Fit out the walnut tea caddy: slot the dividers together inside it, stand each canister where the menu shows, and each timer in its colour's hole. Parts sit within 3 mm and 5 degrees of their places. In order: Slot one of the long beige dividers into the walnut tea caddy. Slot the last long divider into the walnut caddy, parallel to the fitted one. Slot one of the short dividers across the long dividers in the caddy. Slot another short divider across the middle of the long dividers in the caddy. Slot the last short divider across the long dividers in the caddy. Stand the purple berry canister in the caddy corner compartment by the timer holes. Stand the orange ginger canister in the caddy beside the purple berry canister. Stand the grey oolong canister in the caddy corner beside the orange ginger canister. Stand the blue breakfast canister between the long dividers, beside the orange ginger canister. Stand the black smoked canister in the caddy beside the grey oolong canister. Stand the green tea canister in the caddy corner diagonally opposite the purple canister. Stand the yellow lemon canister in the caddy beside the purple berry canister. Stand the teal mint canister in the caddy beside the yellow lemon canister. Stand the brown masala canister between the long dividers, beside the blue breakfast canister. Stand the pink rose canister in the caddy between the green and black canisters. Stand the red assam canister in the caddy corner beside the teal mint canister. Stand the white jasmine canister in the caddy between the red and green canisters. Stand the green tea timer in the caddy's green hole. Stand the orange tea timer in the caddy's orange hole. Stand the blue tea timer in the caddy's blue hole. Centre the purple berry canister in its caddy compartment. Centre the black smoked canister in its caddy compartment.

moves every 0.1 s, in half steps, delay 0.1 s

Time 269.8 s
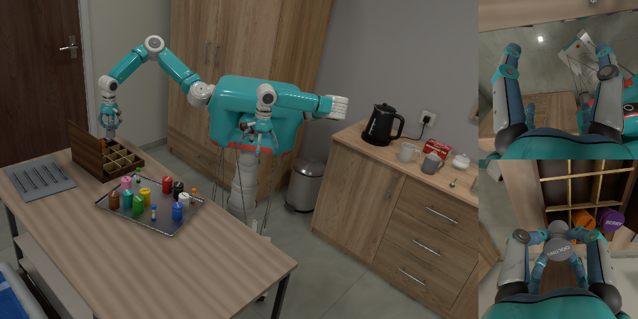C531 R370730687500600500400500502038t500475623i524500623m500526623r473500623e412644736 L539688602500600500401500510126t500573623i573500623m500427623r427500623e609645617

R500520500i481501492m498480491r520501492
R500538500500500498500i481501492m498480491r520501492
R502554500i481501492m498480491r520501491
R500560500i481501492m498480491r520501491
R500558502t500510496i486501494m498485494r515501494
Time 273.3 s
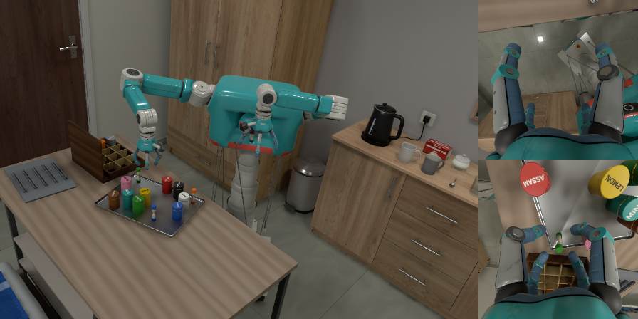C531 R432732612501600500402501481053t500467623i533500623m500533623r467500623e398669677 L539688601500600500401500510126t500573623i573500623m500427623r427500623e609645617

R571498416500494500500
R573498415498494500500
R573498415498492500500
R571498416498492500500
R571500416498494500500
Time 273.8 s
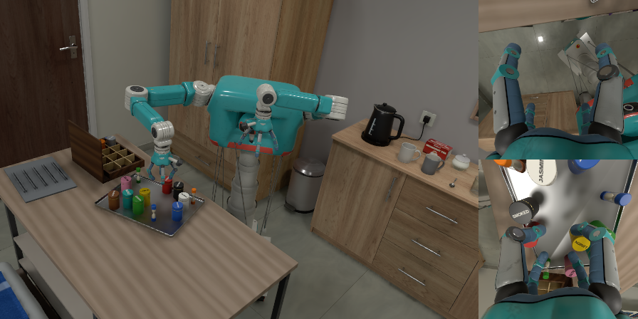C531 R451732589501600500403501475053t500467623i533500623m500533623r467500623e412676651 L539688601500600500401500510126t500573623i573500623m500427623r427500623e609645617

R572504418500494500500
R565514425500494500500
R554524436498496500500
R533528461498498500500
R514522484
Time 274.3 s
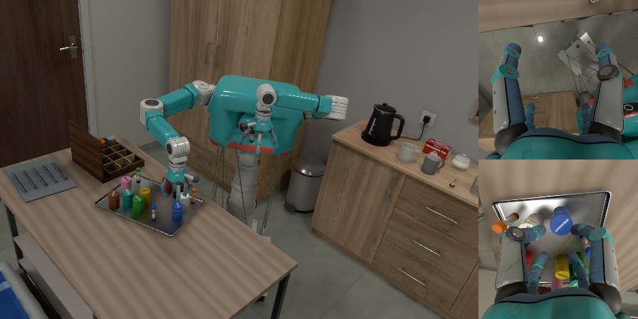C531 R467737571500600500404500471053t500467623i533500623m500533623r467500623e430681634 L539688601500600500401500510126t500573623i573500623m500427623r427500623e609645617

R504514497
R502506500
hold
hold
hold
hold
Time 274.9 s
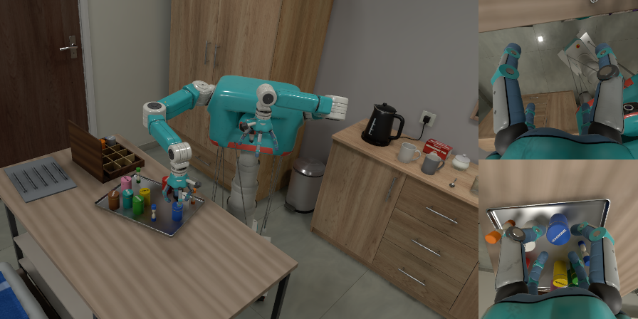C531 R467739570501600500404500471053t500467623i533500623m500533623r467500623e431683634 L539688601500600500401500510126t500573623i573500623m500427623r427500623e609645617

hold
R502506502
R502516500
R502528500
R500536502t500504500i495500500m500496500r504500500
R500532502t500505500m500495500r505500500
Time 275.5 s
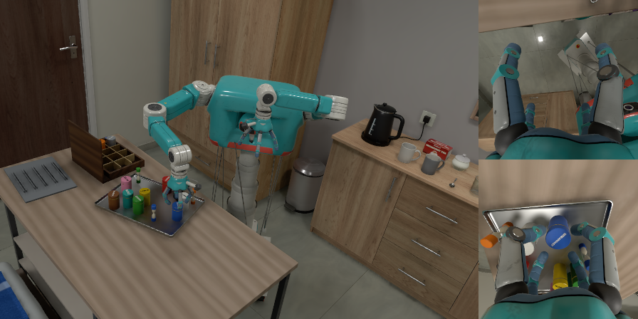C531 R468744570501600500404501471053t500467623i533500623m500533623r467500623e432686634 L539688601500600500401500510126t500573623i573500623m500427623r427500623e609645617

R500520502t500505500i494500500m500495500
Rt500505500i494500500m500495500r505500500
R500500502t500505500i494500500m500495500r505500500
Rt500505500i494500500m500495500r505500500
Rt500503499i494500498m500495498r504500499
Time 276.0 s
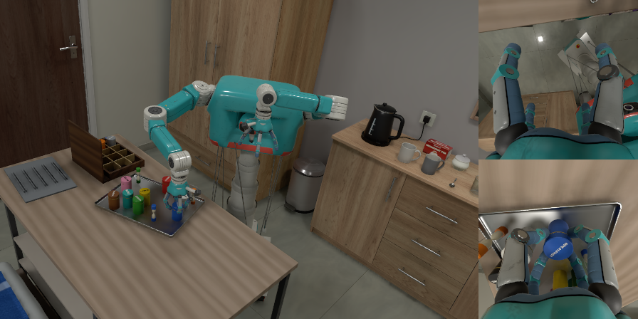C531 R468748570501600500404500471041t500474624i527500624m500527624r473500624e432687634 L539688601500600500401500510126t500573623i573500623m500427623r427500623e609645617

R500496502t500508496i487500494m500487494r512500495
R500484502t500513494i480500491m500480491r519500492
R500468502t500514494i480500491m500480491r520500491
R500442502
R500420502
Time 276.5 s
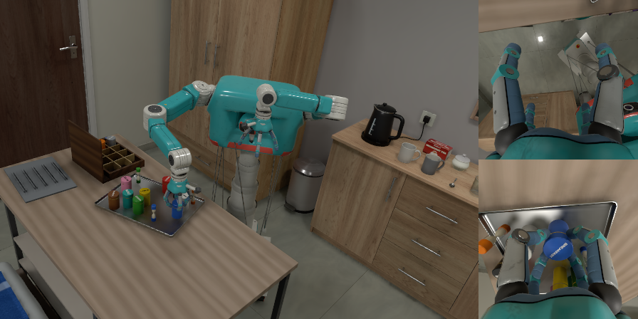C531 R468742570501600500404500471038t500475623i525500623m500526623r474500623e432684634 L539688601500600500401500510126t500573623i573500623m500427623r427500623e609645617

R498408502m500481492
R495410509
R475422528500502500500
R452438549500504500500
R434462567500506500500e427470560
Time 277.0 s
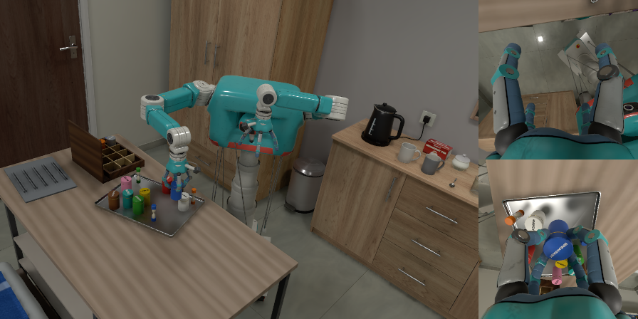C531 R462722575500600499404500472038t500475623i525500623m500526623r474500623e425674638 L539688601500600500401500510126t500573623i573500623m500427623r427500623e609645617

R424480579500508500500e421476573
R422490581500508500500e422488583
R420494581500508500500
R420498581502508500500
R422498581502508500500
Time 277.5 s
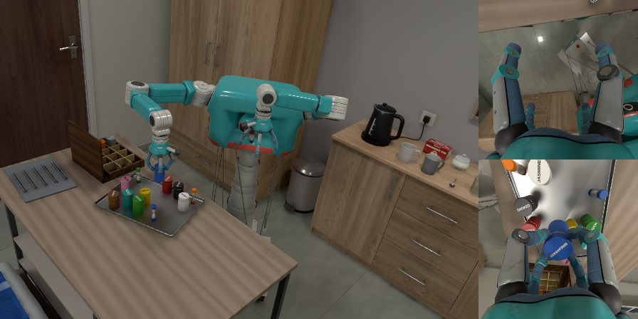C531 R441719596501600499402500479038t500475623i525500623m500526623r474500623e406669660 L539688601500600500401500510126t500573623i573500623m500427623r427500623e609645617

R422496581500508500500
R422496581500508500500
R420496581500508500500
R422496581502508500500
R422496581502508500500
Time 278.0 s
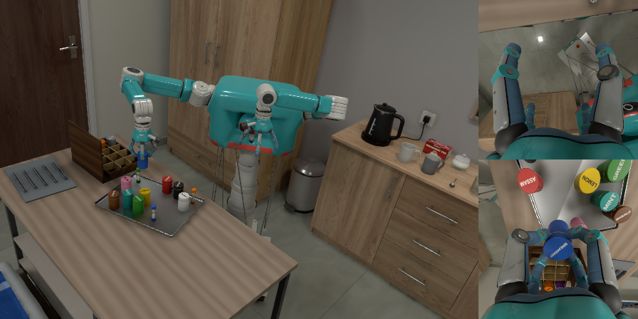C531 R420719617501600499401500487038t500475623i525500623m500526623r474500623e397664687 L539688601500600500401500510126t500573623i573500623m500427623r427500623e609645617

R422496581500508500500
R422496581500506500500
R422496581500506502500
R420496581500508502500
R422496581502508500500
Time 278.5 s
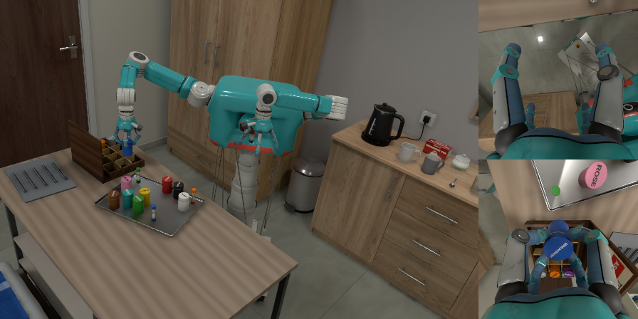C531 R399719639500600499400500493038t500475623i525500623m500526623r474500623e399654711 L539688602500600500401500510126t500573623i573500623m500427623r427500623e609645617

R422498581502508500500
R422498581500508500500
R422502581500508500500e521484550
R424510579500508500500
R438526563
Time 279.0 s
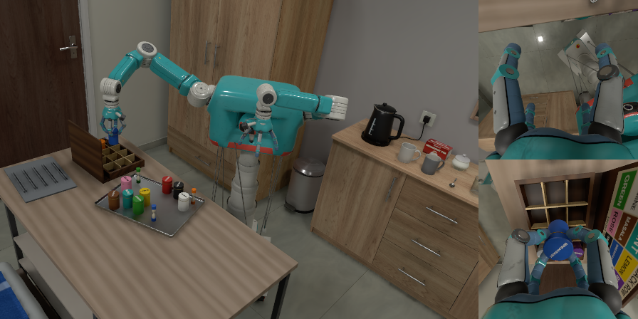C531 R378721660501600499400501501038t500475623i525500623m500526623r474500623e405648725 L539688602500600500401500510126t500573623i573500623m500427623r427500623e609645617

R456540546
R475538526
R491528509
R500516502
R502506502
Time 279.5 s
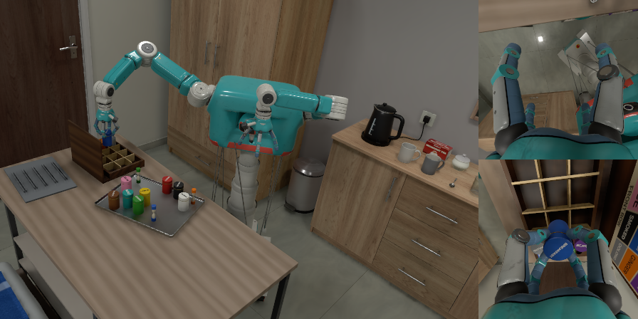C531 R371730666500600500400500501038t500475623i525500623m500526623r474500623e405649725 L539688602500600500401500510126t500573623i573500623m500427623r427500623e609645617

hold
hold
R500498500
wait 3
R500506500498500498500
R500520500
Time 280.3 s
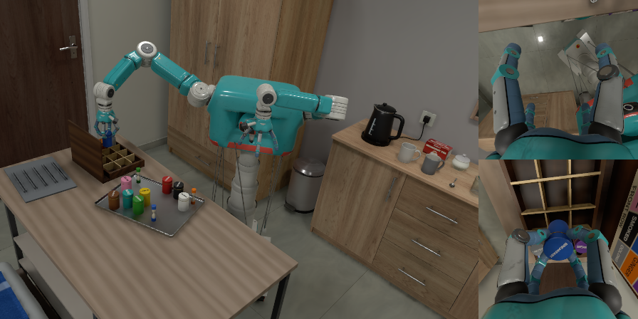C531 R371730666500600499400500501038t500475623i525500623m500526623r474500623e404649725 L539688602500600500401500510126t500573623i573500623m500427623r427500623e609645617

R498540500498500498500
R498556500
R500560502
R500556502t500510496i485500494m500486495r514500495
R500540502t500503499i495500499m500495499r505500499
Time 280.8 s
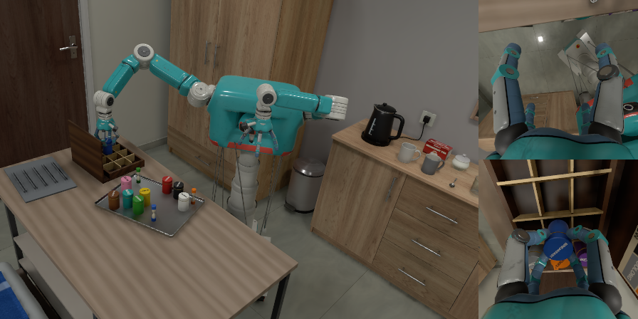C531 R371743666502600498400502501038t500475623i525500623m500526623r474500623e401652720 L539688602500600500401500510126t500573623i573500623m500427623r427500623e609645617

R500522502t500499500i501500500m500501500r499500500
R500508502t500498500i502500500m500502500r498500500
R500500500500500500500t500497500i503500500m500503500r497500500
Rt500496500i504500500m500504500r496500500
hold
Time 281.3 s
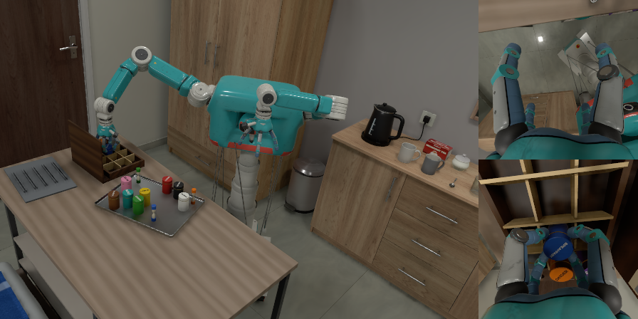C531 R371748666502600498400502501044t500471623i528500623m500529623r471500623e401653718 L539688602500600500401500510126t500573623i573500623m500427623r427500623e609645617

Ri503500500
R500496502t500498500
R500486502m500501500r499500500
R500470502t500498500i502500500m500502500r498500500
R502452500
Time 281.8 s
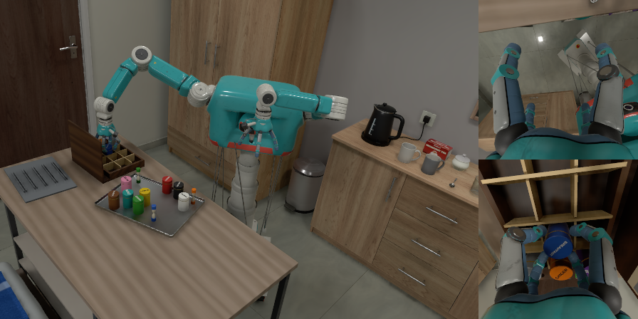C531 R371746666502600498400502501051t500468623i532500624m500532623r468500623e401652720 L539688601500600500401500510126t500573623i573500623m500427623r427500623e609645617

R506440497
R524440487
R547448472500498500500e506496513
R569466454
R581480445500498500500
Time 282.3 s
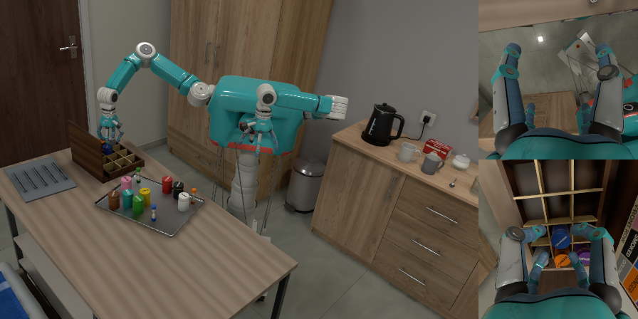C531 R380732660501600498400501501053t500467623i533500624m500533623r467500623e403650723 L539688602500600500401500510126t500573623i573500623m500427623r427500623e609645617

R591492441502496500500
R591496441
R591498439500498500500
R591498441500498500500
R591498441500496500500
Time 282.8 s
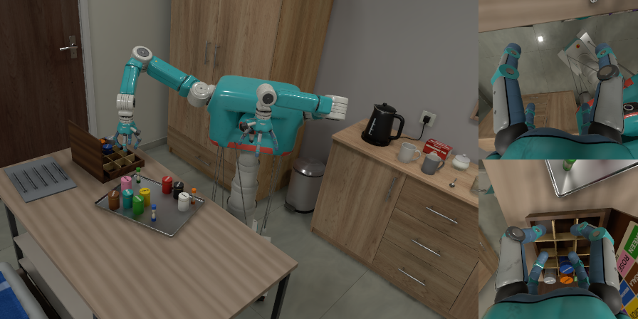C531 R405732644501600499400501498053t500467623i533500624m500533623r467500623e399654713 L539688602500600500401500510126t500573623i573500623m500427623r427500623e609645617

R591498439
R591500439500498500500
R591500441500498500500
R591498441498496500500e498534409
R591498441e507528404
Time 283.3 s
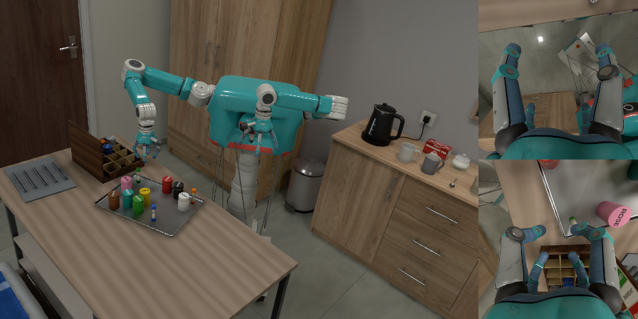C531 R429732628501600499400501495053t500467623i533500624m500533623r467500623e396663692 L539688601500600500401500510126t500573623i573500623m500427623r427500623e609645617

R591496441500498500500
R591498441500498500500
R591500441500496500500
R589506444
R582516447500498500500
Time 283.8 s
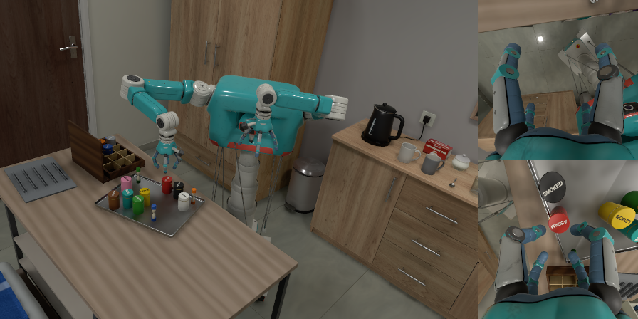C531 R453732612500600500400500492053t500467623i533500624m500533623r467500623e403672664 L539688601500600500401500510126t500573623i573500623m500427623r427500623e609645617

R567526457
R539528475
R517522492
R504514499
R502504502
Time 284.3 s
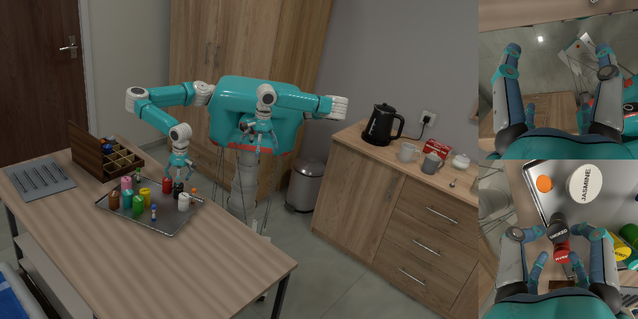C531 R463739605500600500400500492053t500467623i533500624m500533623r467500623e409677654 L539688602500600500401500510126t500573623i573500623m500427623r427500623e609645617

R502500500
hold
hold
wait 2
R500506502500498500500
R502516500
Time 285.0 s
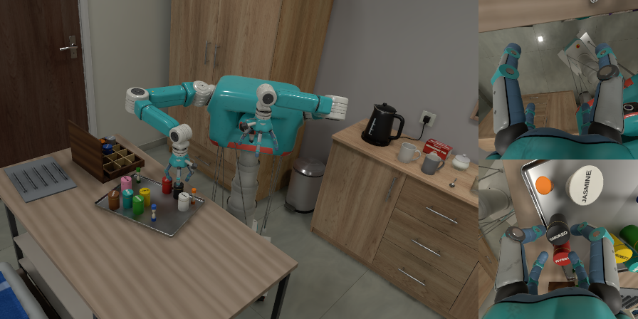C531 R463740605501600500400501491053t500467623i533500624m500533623r467500623e409678654 L539688601500600500401500510126t500573623i573500623m500427623r427500623e609645617

R502530500
R500536502t500504500i495500499m500496500r504500500
R500532502t500505500i494500499m500495500r505500500
R500520502t500505500i494500500m500495500r505500500
R500508502t500505500i495500500m500495500r505500500
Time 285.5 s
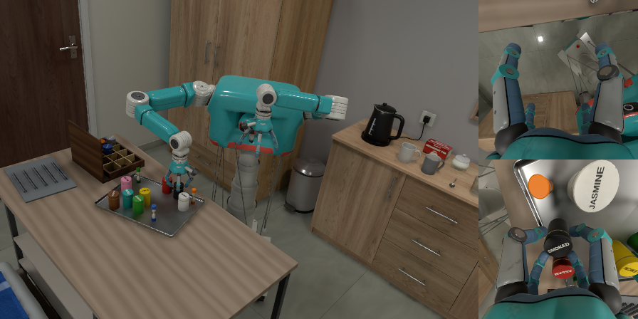C531 R464748605501600500400501491045t500471623i528500623m500529623r471500623e410682653 L539688601500600500401500510126t500573623i573500623m500427623r427500623e609645617

Rt500505500i495500500m500495500r505500500
Rt500505500i495500500m500495500r505500500
Rt500503499i495500499m500495499r505500499
R500496502t500508496i488500495m500487495r512500495
R500486502t500513494i481500491m500480491r519500491e500486500
R500468502t500513494i480500491m500480491r520500491
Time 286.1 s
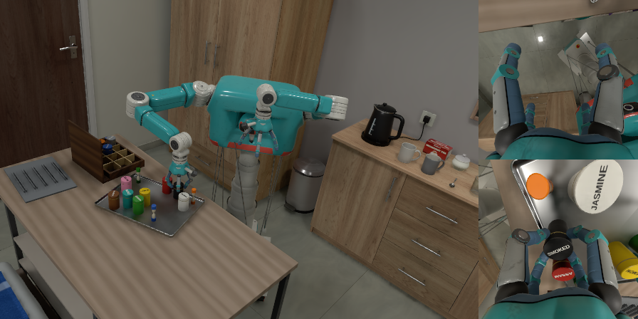C531 R464748605501600500400501491039t500475623i525500623m500526623r474500623e410681653 L539688601500600500401500510126t500573623i573500623m500427623r427500623e609645617

R500442500
R500422502
R498412502
R495412507
R475422524500502500500
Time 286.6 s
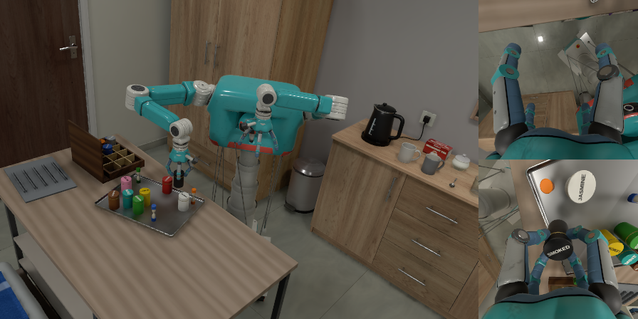C531 R463728605501600500400500491038t500475622i525500623m500526623r474500623e409672655 L539688601500600500401500510126t500573623i573500623m500427623r427500623e609645617

R454438545
R434460561500502500500
R421478571500504500500
R417490576
R417494576500502500500
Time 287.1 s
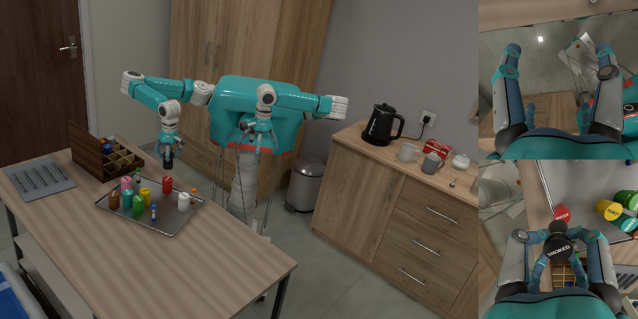C531 R445719621501600499400501494038t500475622i525500623m500526623r474500623e399664677 L539688601500600500401500510126t500573623i573500623m500427623r427500623e609645617

R417496574500504500500
R417498576
R415498576
R417496576502504500500
R417496574
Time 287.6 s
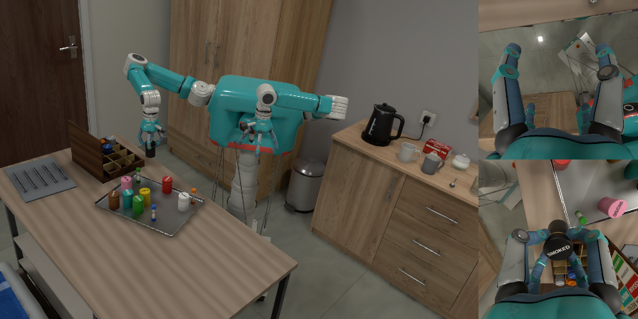C531 R423719640501600499400501497038t500475622i525500623m500526623r474500623e398655708 L539688602500600500401500510126t500573623i573500623m500427623r427500623e609645617

R417496574500504500500e529472595
R417498576
R417496576500502502500
R417496576500504502500
R417498574500504500500
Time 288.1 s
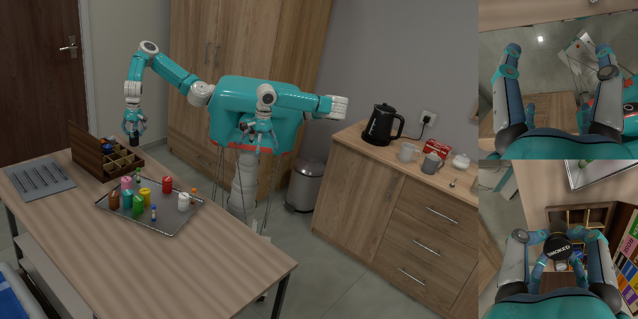C531 R401719660500600499400500500038t500475622i525500623m500526623r474500623e407648731 L539688602500600500401500510126t500573623i573500623m500427623r427500623e609645617

R417504574
R421512571500502500500e521500536
R433526559
R453538543500502502500
R475538522
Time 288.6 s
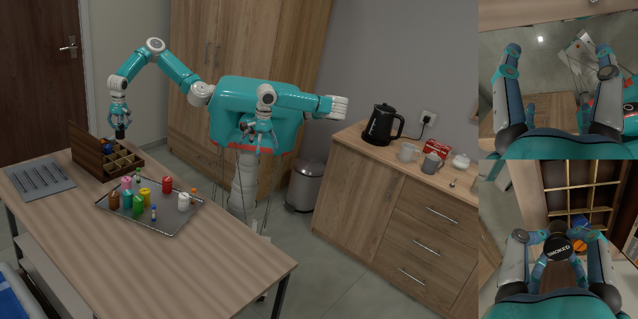C531 R382725676500600499400500502038t500475622i525500623m500526623r474500623e412647738 L539688602500600500401500510126t500573623i573500623m500427623r427500623e609645617

R493528507
R500516502
R502506500
hold
hold
